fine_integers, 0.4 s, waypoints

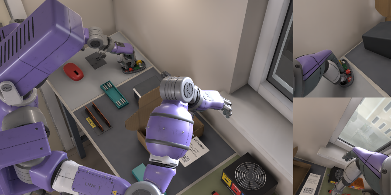R 560 -186 1159, 0 0 -100, 100 0 0, 96, tips 15 -12 123, 21 106 124, 4 106 125, -13 107 122. L 488 387 805, 8 -15 -99, -100 1 -9, 2, tips 16 -35 123, 16 -60 126, 7 -45 63, -11 -43 56. Base. Camera 183 -792 2200, 18 57 -80, 93 -35 -4
55984,-18581,115905,22193,22205,9,9600,1495,-1203,12306,2111,10565,12424,396,10633,12532,-1254,10669,12163,48842,38661,80494,21640,-21997,2560,232,1555,-3496,12340,1571,-5954,12559,680,-4503,6308,-1076,-4321,5628,0,0,0

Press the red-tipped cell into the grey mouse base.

55976,-18555,115885,22194,22206,7,9600,1492,-1200,12307,2112,10562,12425,393,10631,12533,-1256,10666,12164,48794,38401,84039,21952,-21725,2373,1695,1544,-2289,12434,1488,-7026,12563,680,-4603,6707,-1076,-4220,6128,-31,17,5
